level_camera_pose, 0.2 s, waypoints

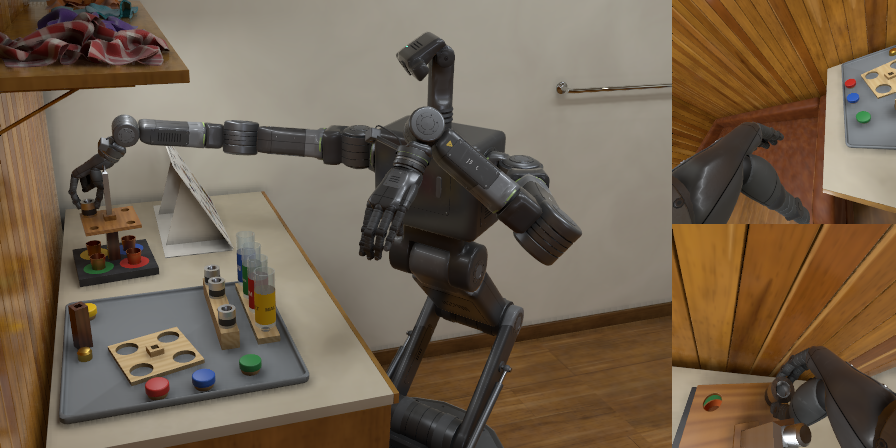R -649 674 1766, -1 98 -18, -100 1 9, 28, tips 14 24 124, 23 68 126, 5 67 125, -10 43 56, -22 42 51. L 95 530 1216, 0 100 0, 59 -1 81, 96, tips 15 12 123, 21 -106 124, 4 -106 125, -13 -107 122, -28 -104 102. Base. Camera 1665, 1 38 93, 100 -1 0
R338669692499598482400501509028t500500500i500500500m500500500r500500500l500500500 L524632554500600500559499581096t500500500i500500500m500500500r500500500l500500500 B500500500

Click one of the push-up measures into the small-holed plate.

R338670692500598482400501509013t503523494i499488497m500489496r500499500l501500500 L524632554500600500559500581096
